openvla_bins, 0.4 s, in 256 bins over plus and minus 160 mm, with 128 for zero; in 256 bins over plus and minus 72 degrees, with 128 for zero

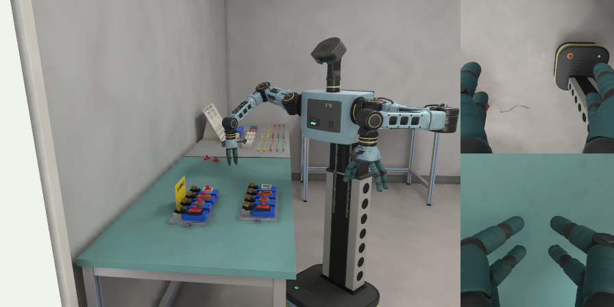R 12 46 2030, 7 97 24, 12 23 -97, 26, tips 19 -21 131, 19 21 131, -19 21 131, -19 -21 131. L 471 99 1250, 3 97 25, -60 -19 78, 112, tips 19 66 131, 19 -66 131, -19 -66 131, -19 66 131. Base. Camera 621, -3 -97 -25

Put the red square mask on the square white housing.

120 129 163 128 126 127 60 128 128 128 128 128 128 128 128 128 128 128 128 128 128 128 128 128 128 255 128 128 128 128 128 128 128 128 128 128 128 128 128 128 128
